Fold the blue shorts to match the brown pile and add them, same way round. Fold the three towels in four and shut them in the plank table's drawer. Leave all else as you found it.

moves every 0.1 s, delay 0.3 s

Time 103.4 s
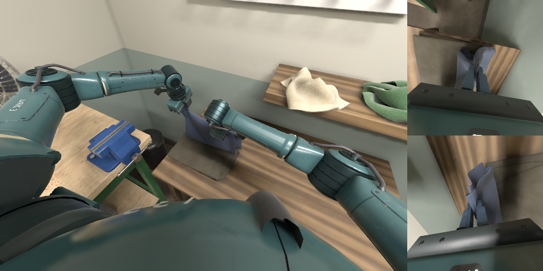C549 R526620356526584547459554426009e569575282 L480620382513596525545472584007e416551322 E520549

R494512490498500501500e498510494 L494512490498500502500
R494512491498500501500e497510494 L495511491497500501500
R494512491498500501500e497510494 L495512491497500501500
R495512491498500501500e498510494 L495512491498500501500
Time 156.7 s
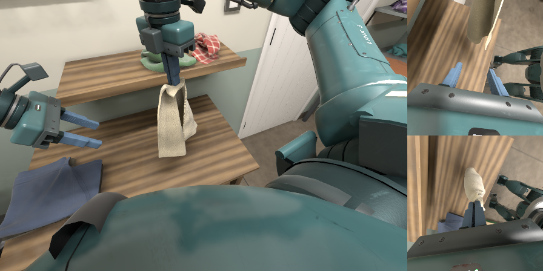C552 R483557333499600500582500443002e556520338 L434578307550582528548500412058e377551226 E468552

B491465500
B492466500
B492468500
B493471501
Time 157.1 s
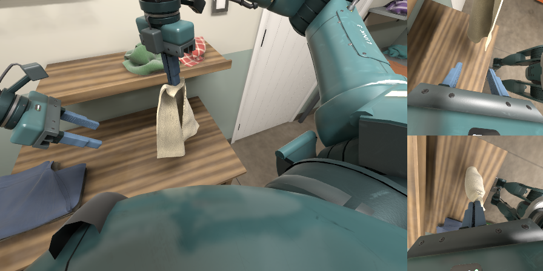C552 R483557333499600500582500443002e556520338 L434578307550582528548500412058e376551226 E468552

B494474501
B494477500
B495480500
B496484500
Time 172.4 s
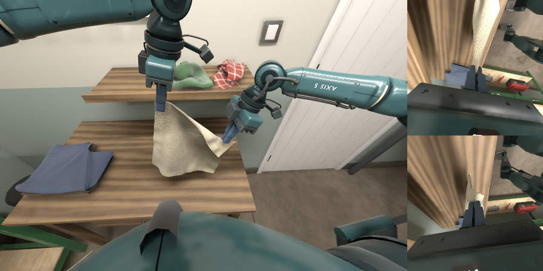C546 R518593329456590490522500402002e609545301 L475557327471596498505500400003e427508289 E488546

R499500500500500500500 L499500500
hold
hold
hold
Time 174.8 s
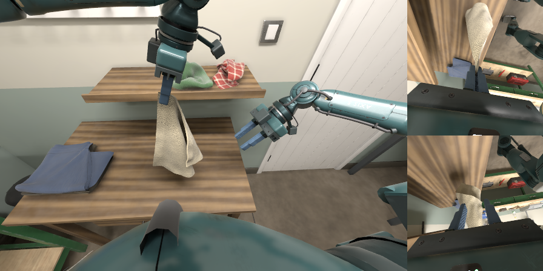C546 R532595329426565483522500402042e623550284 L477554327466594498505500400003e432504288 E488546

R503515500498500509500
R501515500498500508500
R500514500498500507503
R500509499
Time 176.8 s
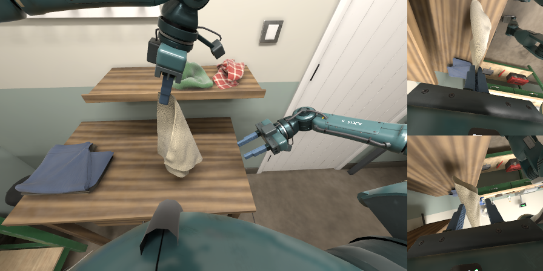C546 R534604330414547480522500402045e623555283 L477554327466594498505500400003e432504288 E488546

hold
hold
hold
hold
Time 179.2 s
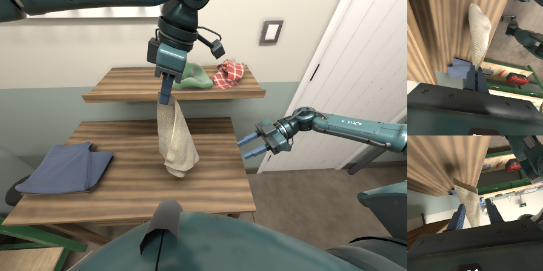C546 R534604330414547480522500402045e623555283 L477554327466594498505500400003e432504288 E488546

hold
hold
hold
hold
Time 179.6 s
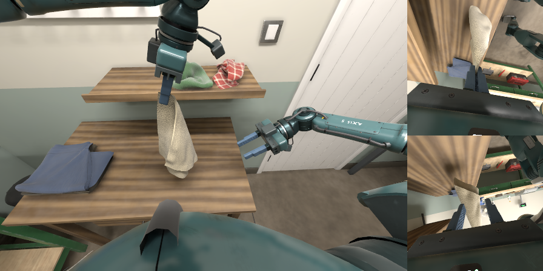C546 R534604330414547480522500402045e623555283 L477554327466594498505500400003e432504288 E488546

hold
hold
hold
hold
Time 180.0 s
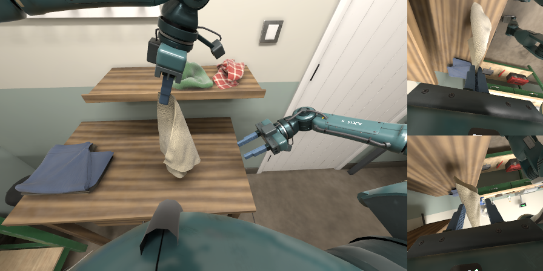C546 R534604330414547480522500402045e623555283 L477554327466594498505500400003e432504288 E488546

hold
hold
hold
hold
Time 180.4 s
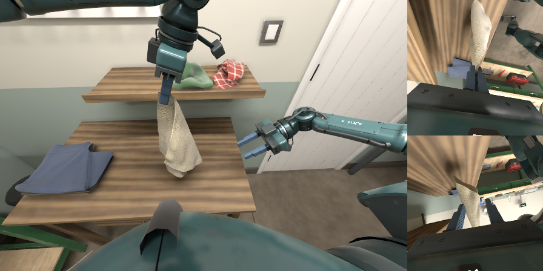C546 R534604330414547480522500402045e623555283 L477554327466594498505500400003e432504288 E488546

hold
hold
hold
hold
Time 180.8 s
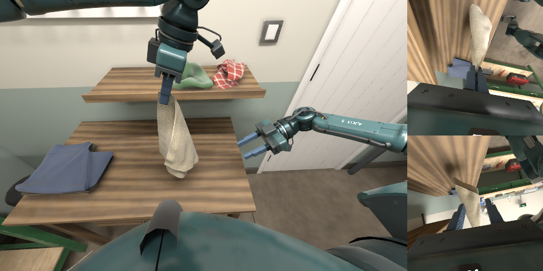C546 R534604330414547480522500402045e623555283 L477554327466594498505500400003e432504288 E488546

hold
hold
hold
hold
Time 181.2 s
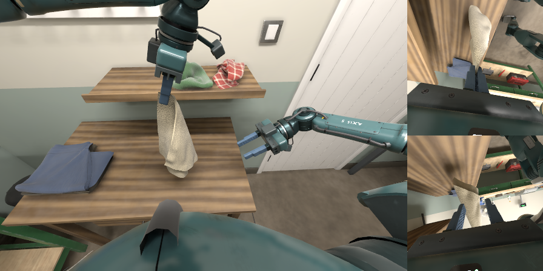C546 R534604330414547480522500402045e623555283 L477554327466594498505500400003e432504288 E488546

hold
hold
hold
hold
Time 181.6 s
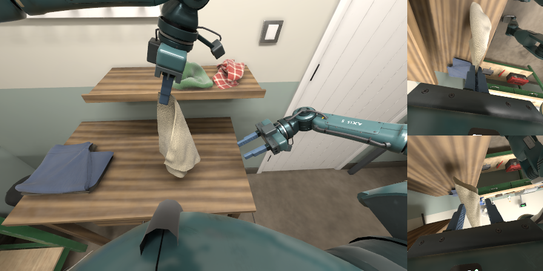C546 R534604330414547480522500402045e623555283 L477554327466594498505500400003e432504288 E488546

hold
hold
hold
hold
hold
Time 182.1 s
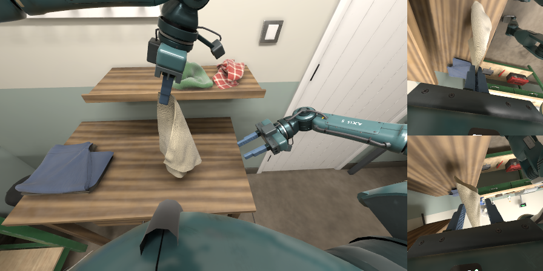C546 R534604330414547480522500402045e623555283 L477554327466594498505500400003e432504288 E488546

hold
hold
hold
hold
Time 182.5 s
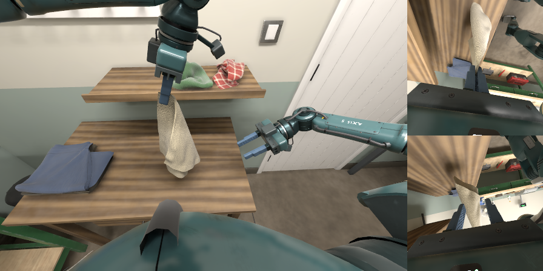C546 R534604330414547480522500402045e623555283 L477554327466594498505500400003e432504288 E488546

hold
hold
hold
hold
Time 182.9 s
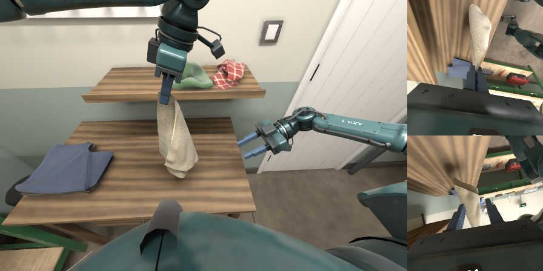C546 R534604330414547480522500402045e623555283 L477554327466594498505500400003e432504288 E488546

R501501500502497498500 L500500500500497500500
R501502500504494496500 L500500501501494500500e503494497
R501502500506492495500 L500500501501492499500
R502503499506492495500 L500499501501491499500e502493496
R502503499506492495500 L499500501501491499500
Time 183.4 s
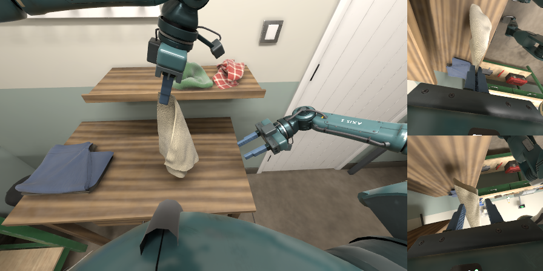C546 R534605330416550478526502403045e622555284 L477555327466594497509500400003e433503288 E488546

R502503499507491495500 L500499501501490499500
R502503499507490494500 L500500501501489498500
R502503500508490494500 L500500501501489498500
R502503500508490494500 L500500501502488498500
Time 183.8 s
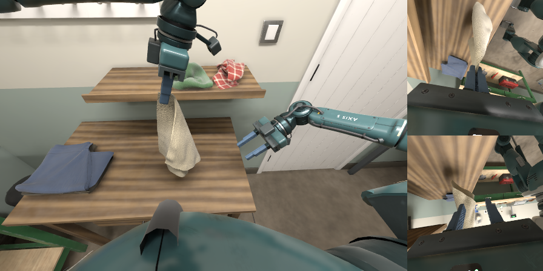C546 R535606329423558473538508408045e621555286 L476554327468595494522502403003e433502287 E488546

R503503499508490493500 L500500501502488499500
R503503500508489493500 L500500501501488499500
R502503500508489493500e495494508 L500499501501488498500e500498498
R502503501509489493500 L500500501502487498500
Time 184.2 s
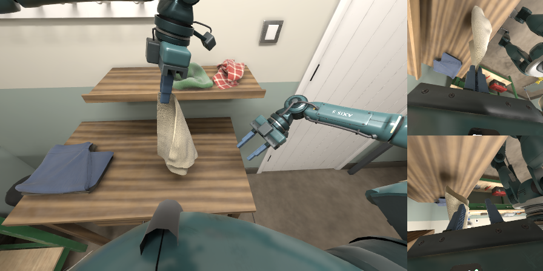C546 R536607329433568470552514416045e619554289 L476554328472596491538503408003e432502287 E488546

R503502500509488493500 L499499501502486498500
R503503500509488492500 L500499501501486498500
R503503501509488492500 L500500502501486498500
R503503501510487492500 L500500502502486499500
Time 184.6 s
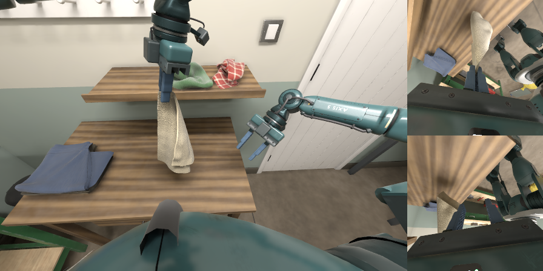C546 R537608329446578469567518428045e617552292 L476554328476597489555504416003e432502287 E488546

R503503501510487492500 L500500501502486499500
R503503501510487492500 L500500501502485498500
R503503501510487492500 L500500502502485498500e497497498
R503502502510486492500 L500500502501485498500
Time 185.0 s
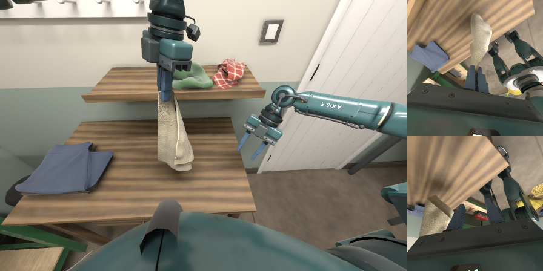C546 R538610329461588472581518445045e615551295 L476554329481597486570504429003e431502286 E488546

R503502502510486491500 L500499501502485498500
R503502502511486491500 L500500501502484498500
R502501502511486491500 L500499502502484498500
R503501502511486492500 L500500502502484498500
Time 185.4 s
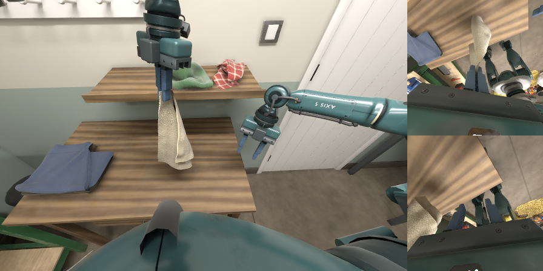C546 R540611330477595480592514464045e612550298 L476554329487598485584503446003e429502286 E488546

R503501503511486492500 L500500502502485498500
R502501503511486493500 L500500501501485498500e496496496
R501501502511486495500 L500500502501484498500
R500501502511487500500 L499500502502484499500
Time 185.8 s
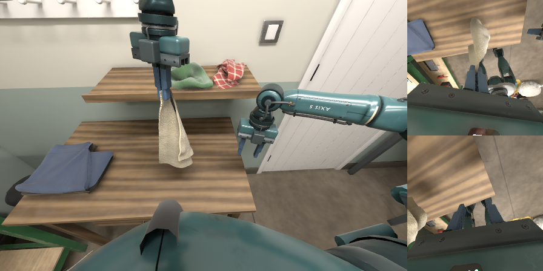C546 R541611331493599493599506486045e610549300 L476554330493599486594502467003e427501285 E488546

R498500502511487505500 L500499502502484500500e495501499
R496500502511486508500 L500499501502484501500
R495500502511486509500 L499500501502484501500
R495500502511486509500 L499500502502484501500
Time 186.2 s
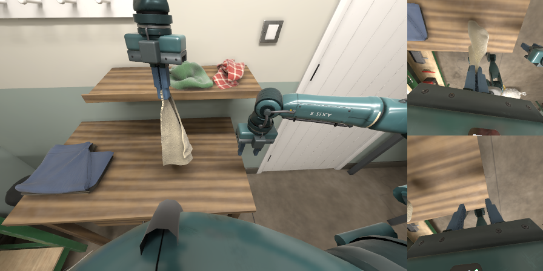C546 R541612332494599508600506507045e612549298 L476554331498599487599501489003e426500284 E488546

R494499502511487509500 L499500502502484501500
R493499501511487509500 L499500502501485501500
R493499501511487509500 L499500501501485501500
R493499500511487508500 L499500502502485501500
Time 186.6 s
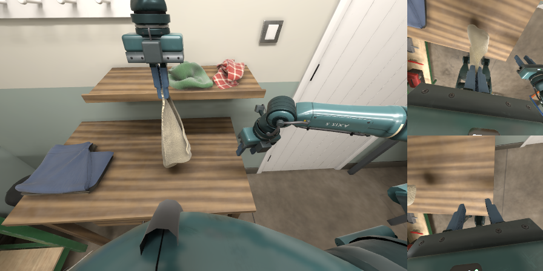C546 R539612333479595521595515528045e618549291 L476554332499599489599502513003e425500283 E488546

R493499500511487508500 L499500501502485501500e500494495
R492499499511487508500 L499500501502485500500
R492498500511487509500 L499500501502485500500
R492498499510487508500 L499500502501485501500
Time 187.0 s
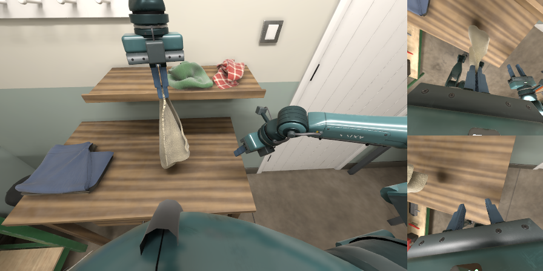C546 R535611333460586532584520551045e622549285 L475554332500600492593503536003e425498282 E488546

R492499499510488508500 L499500502501486501500
R492499499510488508500 L499500502502486501500
R492498499509488508500 L499499501502486501500
R491498499509489507500 L499499501501487501500e502493496
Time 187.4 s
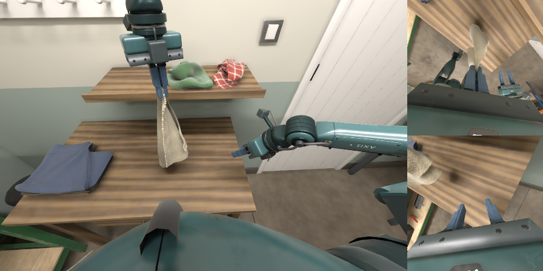C546 R532610333447577535572520567045e625549280 L475554333501600493585503553003e425497281 E488546

R492499498509489507500 L499500501501487500500
R492499497509489507500 L499500501501488500500
R492498498508489507500 L499500501502488501500
R492498498508490506500 L499500501502488501500
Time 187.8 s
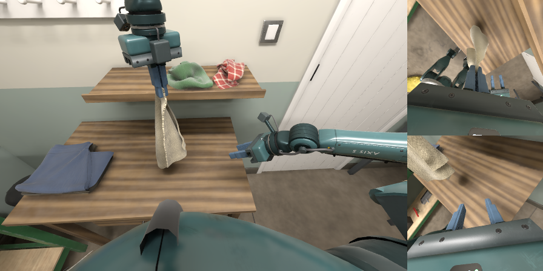C546 R529610332433566535558516580045e626550277 L475554333501600496573502568003e425495280 E488546

R492498498508490506500 L499500501501489501500
R493499497508490506500 L499500501501489500500
R493498498508491506500 L499500501501490500500
R494499498507492505500 L499500500501490501500
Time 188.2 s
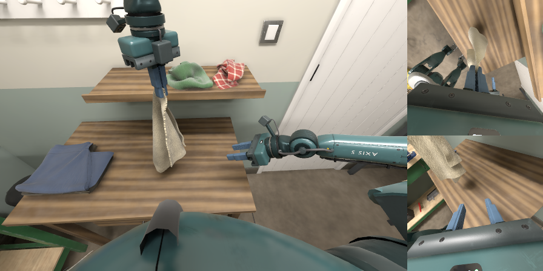C546 R525609331422555531544511589045e626550278 L474554334500600498561502579003e425494279 E488546

R494498497507492505500 L499500501501491501500
R494498498507492505500 L500500501501491500500
R494498498506493505500 L499500501501492500500
hold
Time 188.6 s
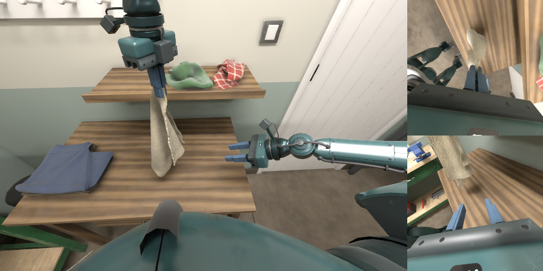C546 R523609331415546527532504595045e626555277 L474554334500600499549501587003e425493278 E488546

hold
R500499500
hold
L500499500500499500500
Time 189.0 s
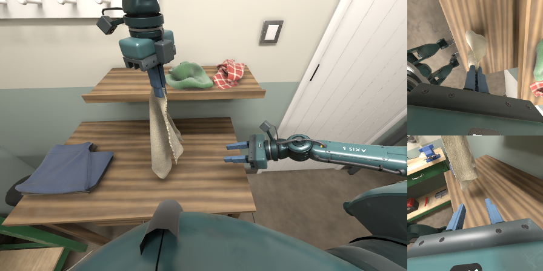C546 R521608330412541524526500597045e626558276 L474554334500600500543500590003e425492278 E488546

hold
hold
hold
hold
hold
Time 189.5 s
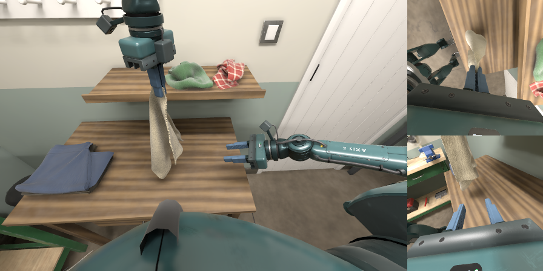C546 R521608330412541524526500597045e626558276 L474554334500600500542500591003e425492278 E488546

hold
hold
hold
hold
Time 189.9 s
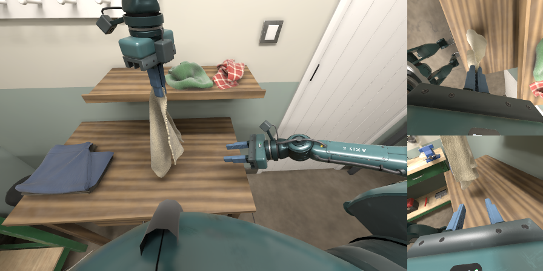C546 R521608330412541524526500596045e626558276 L474554334500600500542500591003e425492278 E488546

hold
hold
hold
hold
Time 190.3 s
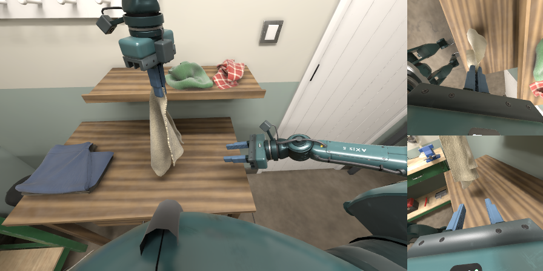C546 R521608330412541524526500596045e626558276 L474554334500600500542500591003e425492278 E488546

hold
hold
hold
hold
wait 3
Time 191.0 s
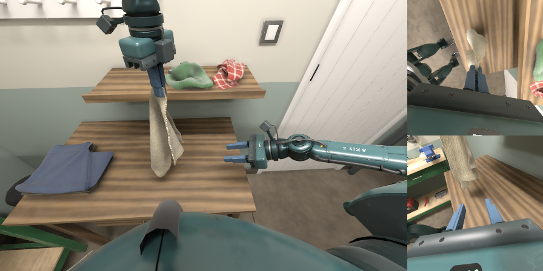C546 R521608330412541524526500596045e626558276 L474554334500600500542500591003e425492278 E488546

hold
hold
hold
hold
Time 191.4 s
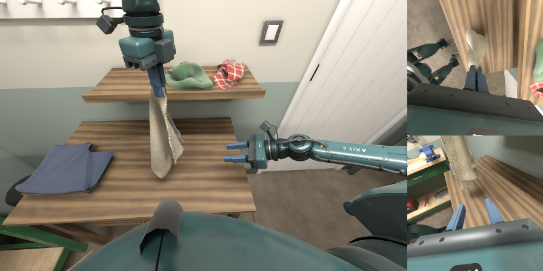C546 R521608330412541524526500596045e626558276 L474554334500600500542500591003e425492278 E488546

R489498503501500501497
R477497507
R468495509501500501497
R465494511501501502497
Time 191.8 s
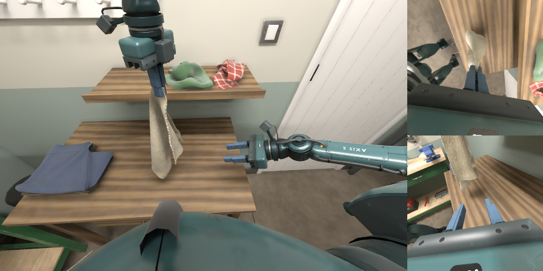C546 R521608330412541524526500596045e625558277 L474554334500600500542500591003e425492278 E488546

R462494511
R461494512500501502500
R461493512501501502500
R463494511501502502496
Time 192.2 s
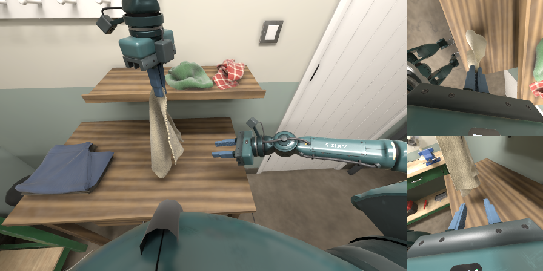C546 R508606334411538525527500596039e617560289 L474554334500600500542500591003e425492278 E488546

R468494509
R474496508500501501500e475490522
R485498505e485499511
hold
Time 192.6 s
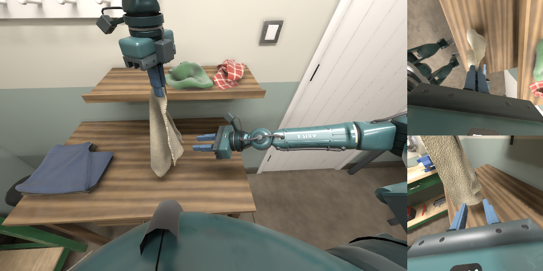C546 R491603339410535527529500596035e604554305 L474554334500600500542500591003e425492278 E488546

R500499500
hold
hold
hold
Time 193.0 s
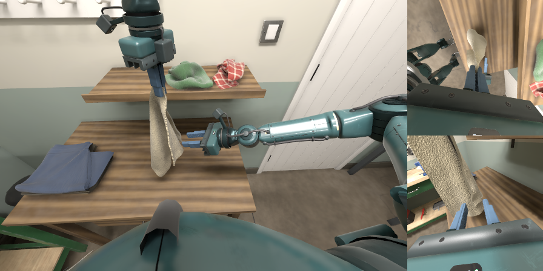C546 R486602341410534527529500596035e601553307 L474554334500600500542500591003e425492278 E488546

hold
hold
hold
hold
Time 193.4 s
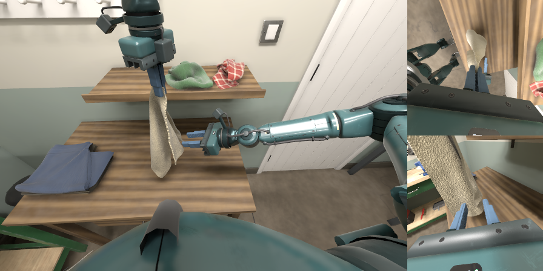C546 R486602341410534527529500596035e601553307 L474554334500600500542500591003e425492278 E488546

hold
R495502502
R489505505
R484507506
R483507507500500500497
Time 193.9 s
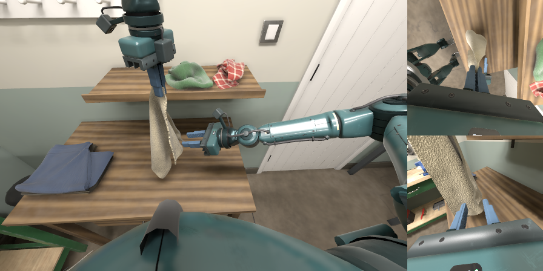C546 R486602341410534527529500596035e600553308 L474554334500600500542500591003e425492278 E488546

R484506506
R486505505
R492503503
hold
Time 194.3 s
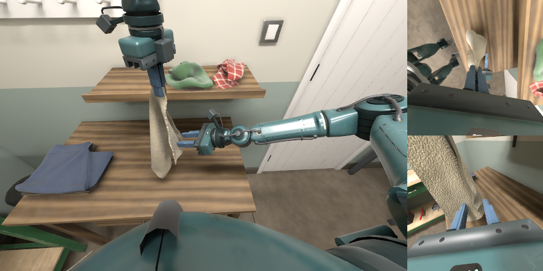C546 R479605344410534527529500596032e593555311 L474554334500600500542500591003e425492278 E488546

R500500500
R500500500501501500467
hold
R500500500500500500500
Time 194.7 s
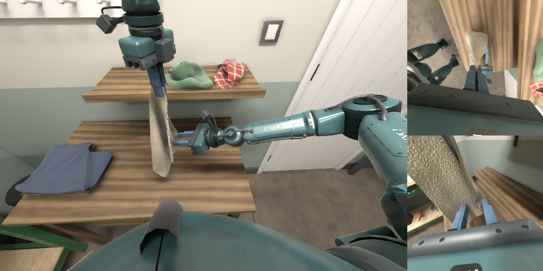C546 R476606345410534527529500596032e591556312 L474554334500600500542500591003e425492278 E488546

R500500500
hold
hold
hold
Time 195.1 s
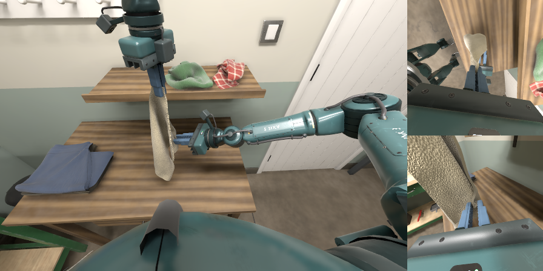C546 R476606345410534528530499595004e591555313 L474554334500600500542500591003e425492278 E488546

hold
hold
hold
hold
